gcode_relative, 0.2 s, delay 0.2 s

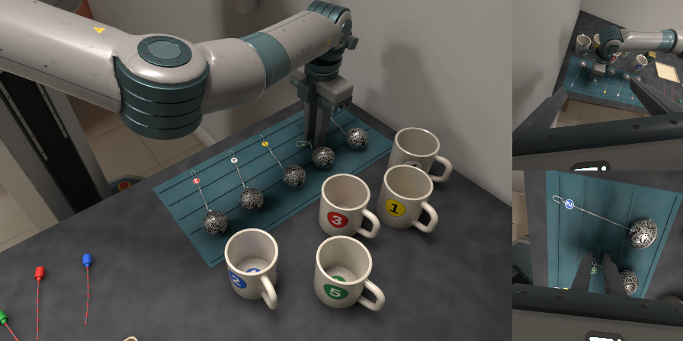R 646 35 814, 0 0 -100, 78 -63 0, 20. L 503 200 1119, 50 -58 -65, -41 -82 41, 128. Camera 705 -600 1396, -20 65 -74, 97 26 -4

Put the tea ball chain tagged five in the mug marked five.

T1 G91 G1 X0.0 Y0.0 Z0.0 A0.0 B0.0 C0.0 S16.0
